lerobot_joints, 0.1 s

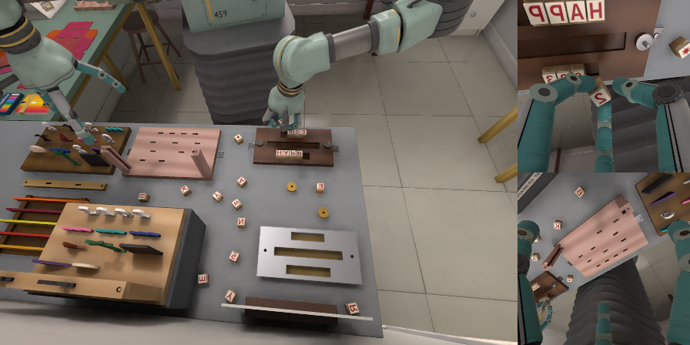R joints 121 69 -99 117 -117 129 -6, 380 -360 281, 0 0 -100, -99 -17 0, 142, tips 0 -82 147, 71 41 147, -71 41 147. L joints 92 29 -104 124 -111 86 -9, 344 70 83, -16 -9 -98, 22 -97 5, 25, tips 0 20 145, 18 -9 146, -18 -10 146. Torso joints 346. Base. Camera 812 -42 640, -49 3 -87, 18 98 -7
{"right_j1.pos": 120.8, "right_j2.pos": 68.6, "right_j3.pos": -98.7, "right_j4.pos": 117.1, "right_j5.pos": -116.9, "right_j6.pos": 128.7, "right_j7.pos": -6.2, "right_grip.pos": 100, "right_thumb_x.pos": 0.0, "right_thumb_y.pos": -81.8, "right_thumb_z.pos": 146.7, "right_index_x.pos": 70.7, "right_index_y.pos": 40.8, "right_index_z.pos": 146.7, "right_middle_x.pos": -70.7, "right_middle_y.pos": 40.8, "right_middle_z.pos": 146.7, "left_j1.pos": 92.3, "left_j2.pos": 28.6, "left_j3.pos": -104.0, "left_j4.pos": 123.8, "left_j5.pos": -111.4, "left_j6.pos": 85.8, "left_j7.pos": -9.1, "left_grip.pos": 17, "left_thumb_x.pos": 0.0, "left_thumb_y.pos": 19.8, "left_thumb_z.pos": 145.3, "left_index_x.pos": 18.4, "left_index_y.pos": -9.1, "left_index_z.pos": 145.7, "left_middle_x.pos": -18.5, "left_middle_y.pos": -9.6, "left_middle_z.pos": 145.6, "t1.pos": 346.0, "forward.pos": 0.0, "left.pos": 0.0, "turn_left.pos": 0.0}

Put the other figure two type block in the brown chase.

{"right_j1.pos": 120.8, "right_j2.pos": 68.7, "right_j3.pos": -98.7, "right_j4.pos": 117.0, "right_j5.pos": -116.9, "right_j6.pos": 128.6, "right_j7.pos": -6.3, "right_grip.pos": 100, "right_thumb_x.pos": 0.0, "right_thumb_y.pos": -81.8, "right_thumb_z.pos": 146.7, "right_index_x.pos": 70.7, "right_index_y.pos": 40.8, "right_index_z.pos": 146.8, "right_middle_x.pos": -70.7, "right_middle_y.pos": 40.8, "right_middle_z.pos": 146.8, "left_j1.pos": 91.5, "left_j2.pos": 29.7, "left_j3.pos": -106.5, "left_j4.pos": 123.3, "left_j5.pos": -110.3, "left_j6.pos": 81.4, "left_j7.pos": -30.1, "left_grip.pos": 7, "left_thumb_x.pos": 0.0, "left_thumb_y.pos": 19.8, "left_thumb_z.pos": 145.4, "left_index_x.pos": 15.5, "left_index_y.pos": -8.3, "left_index_z.pos": 144.3, "left_middle_x.pos": -14.9, "left_middle_y.pos": -8.9, "left_middle_z.pos": 144.4, "t1.pos": 346.0, "forward.pos": 0.1, "left.pos": 0.1, "turn_left.pos": 0.0}
